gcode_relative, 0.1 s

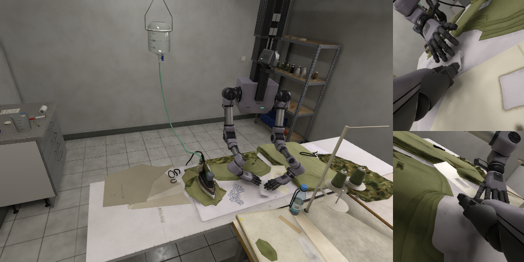R 442 -94 776, -12 16 -98, 6 99 15, 29, tips 56 104 74, 30 143 97, 5 153 102, -20 145 97, -44 123 85. L 510 125 764, 21 -11 -97, -4 99 -12, 30, tips 56 -104 74, 30 -144 96, 5 -154 102, -20 -145 98, -44 -123 85. Base. Camera 1617 -643 1890, -86 10 -50, 8 99 7

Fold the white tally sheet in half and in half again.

T1 G91 G1 X13.8 Y-3.1 Z4.7 A0.0 B0.0 C-0.9 S28.9
T2 G91 G1 X0.0 Y0.0 Z0.0 A0.0 B0.0 C0.0 S26.9
